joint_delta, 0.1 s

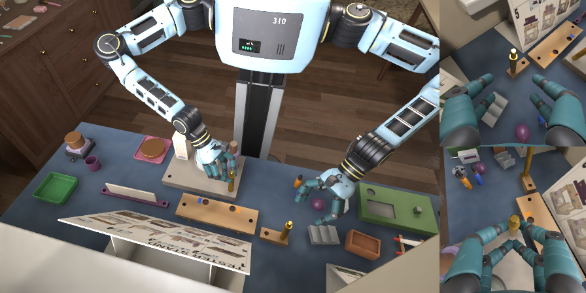R joints 73 50 -103 115 -113 31 -90, 435 -38 104, 24 60 -76, 94 -34 2, 11, tips 19 -12 130, 19 15 130, -19 4 130, -19 -5 130. L joints 77 72 -100 113 -101 31 -93, 508 214 137, 46 -45 -77, -71 -71 0, 60, tips 18 38 131, 19 -38 131, -19 -38 131, -19 38 131. Torso joints 752. Base. Camera 870 44 792, -61 -15 -77, -23 97 0

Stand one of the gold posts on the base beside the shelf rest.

R494498498497492496502489t500525486i500460472m500465471r500536470 L500500500500500500500501i500500500m500500500r500500500 B500500500
